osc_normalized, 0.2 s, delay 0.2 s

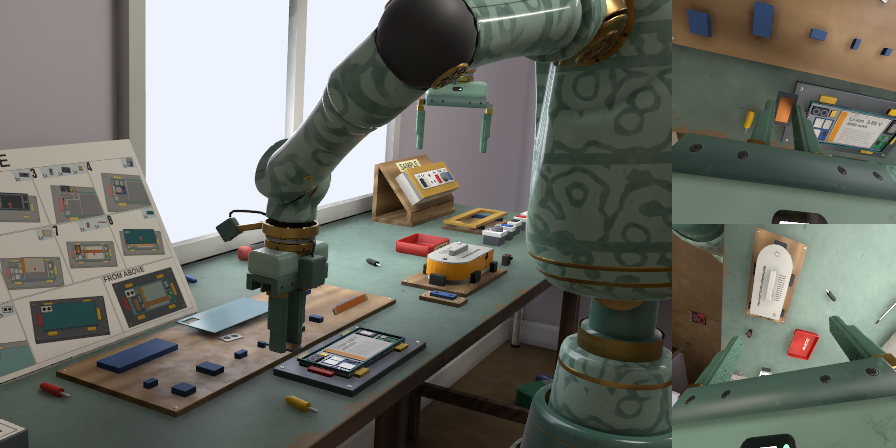R 384 -198 257, 0 0 -100, 88 48 0, 110. L 325 443 60, 1 0 -100, -3 -100 0, 23. Camera -214 1259 415, 49 -85 -20, -86 -51 5

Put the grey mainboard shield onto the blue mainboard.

[0.000, 0.000, 0.000, 0.000, 0.000, 0.000, -1.00, -0.085, -0.128, -0.055, 0.011, 0.005, 0.013, 0.64]
